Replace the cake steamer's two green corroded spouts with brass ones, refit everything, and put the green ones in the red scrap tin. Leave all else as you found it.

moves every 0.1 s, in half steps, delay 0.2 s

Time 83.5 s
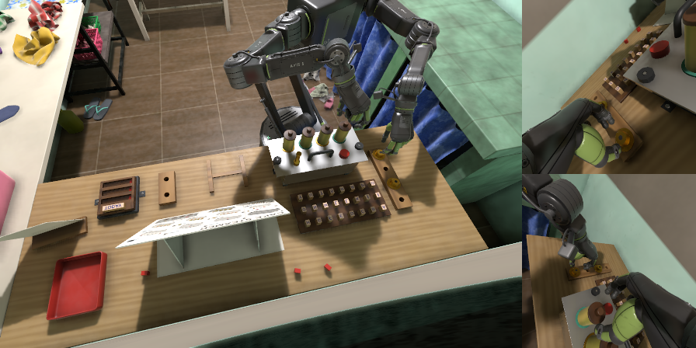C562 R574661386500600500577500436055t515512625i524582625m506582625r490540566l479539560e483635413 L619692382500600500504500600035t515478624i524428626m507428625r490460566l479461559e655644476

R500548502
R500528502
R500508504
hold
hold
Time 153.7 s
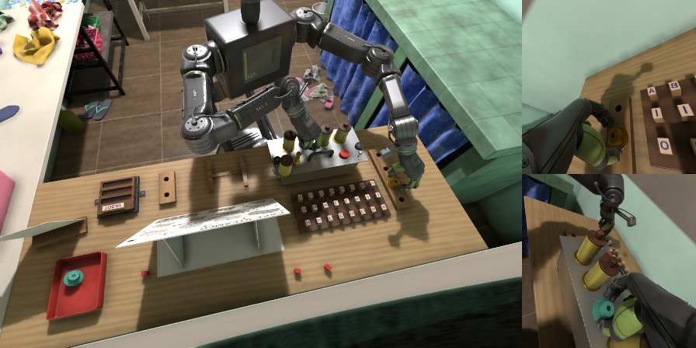C562 R541682379500600500577500436036t515522624i524573625m507572626r490541566l479539560e457638353 L626703349499600500437499577039t515481624i524427625m506427625r490460566l479460560e606649445

Rt500499500 Lt501484497i499509499m500508498r500500497l500500497
Lt500501500i500499500m500499500r500500501l500501500
Rm499500499 Lm500495501l500500501
Lt500505501
L498500500t500502501i500498500m500495502
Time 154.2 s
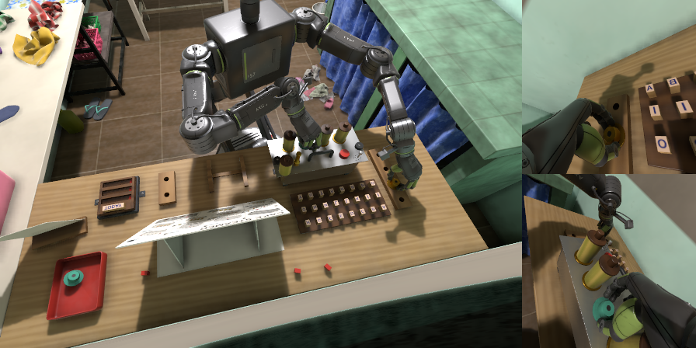C562 R541682379500600500577500436036t515522624i524573625m507573625r490541566l479539560e457638353 L626704349500600500437500577031t515476624i523430625m506431624r490460565l478461558e606650445

R498498500 L498496500m500495502
R498494500t500502500i499499500m500499500 L498492500m500494502
R498492500t501507499i499497500m500497500r500500498l501501498 L498492502i500501500
R498494502t501511498i499495499m500495499r500500497l501500497 L498494502
Rt500497500i500501500m501501500r500500501l500500501 Lm500502500
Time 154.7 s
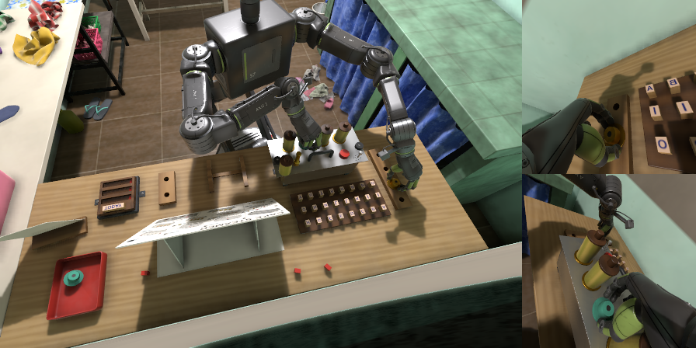C562 R541682379499600500577501436034t515522624i523572625m506572625r490541566l479539560e457637353 L626704348500600500437500577038t515479625i523427625m506426626r490460566l478461559e606649445

Rt500495501m501503501r500500502l500500502
Rt500496501i501498501m500497501 Lt500493499i500505500m500506499
Rm500496501 Lm500506499
Ri500495500m500495500 Li500505500m500506500
Ri500494500m500495500 Lt500501500i500505500m500505500
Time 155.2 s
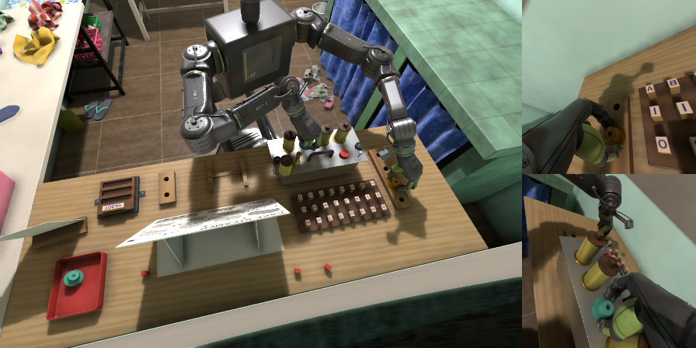C562 R541681379500600500577500436033t515521624i524570626m506569625r490541566l479539560e457637353 L626703349500600500437500577031t515476624i523431625m506429625r490460566l478461559e606649445

Ri500494500m500494500 Lt500501500i500501500m500500499
Ri500494500m500495500 Lt501491498i500503499m500503498r500500498l501500499
Rt500505499i499497499m500498499 Lt502481495i499505498m500506497r500500497l501500497
Rt501513497i499494498m500495497r500500498l500500498 Lt502478493i499508497m500509497
Rt501521495i498491497m499491496r500500497 Lt502480494i499509497r500500497l500500497
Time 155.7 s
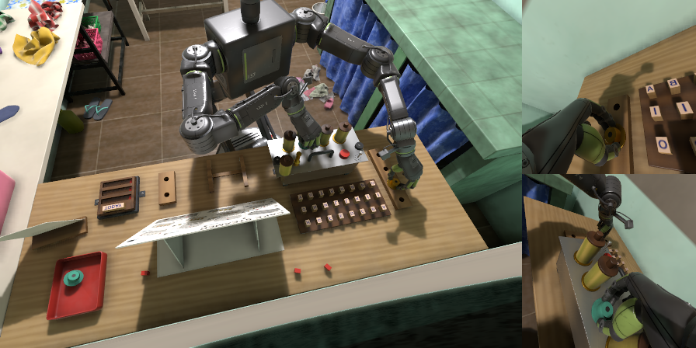C562 R541681379500600500577500436027t515521625i524563626m506564626r490541566l479539560e457637353 L626704349500600500437500577026t515474624i524434625m506433624r490460565l479460559e606649445

Rt502521494i498489496m499490495r500500497l501500497 Li499510497m499510497r500500497
Rt502521495i498488496m499489496r500500497 Lr500500497l500499498
Rr500500497l501501497 Lr500500497l501499498
Rm500489496r500500497 Li498509498r500500497l500499498
Rt502521494r500500497l500500498
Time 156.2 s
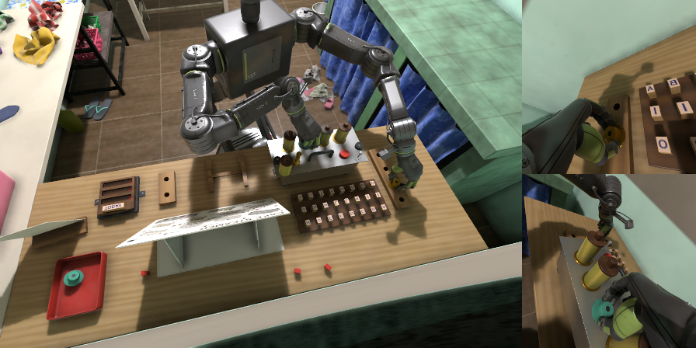C562 R541681379500600500577500436023t515525624i524563625m505563625r490541562l479539557e457637353 L626704349500600500437500577023t515472624i524434625m506434625r491460561l479460555e606649445

Rr500501497l500500498 Lt501481494r499499498l500500498
hold
Rr500501498l500501498
Lr500499499l500499499
hold
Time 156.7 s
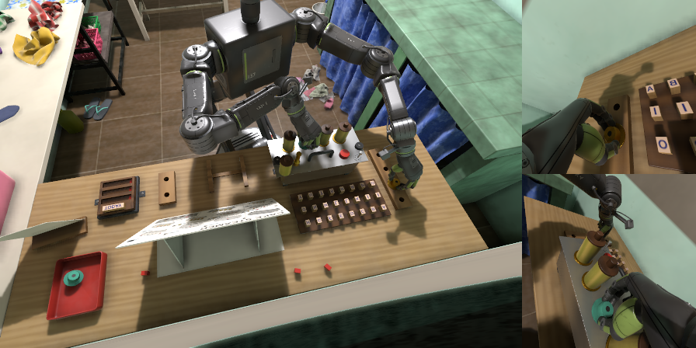C562 R541681379500600500577500436023t515525624i524563625m506563625r490542557l479541552e457637353 L626703349500600500437500577023t515472624i523434625m505434625r490459557l478459551e606649445

Rr499501499l500501499
Lr500498499
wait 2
R498474502 L498474502
R498448502 L498448502
R498426502e500458504 L496424502
R496414500e497446506 L492414503
R494410501 L483412506
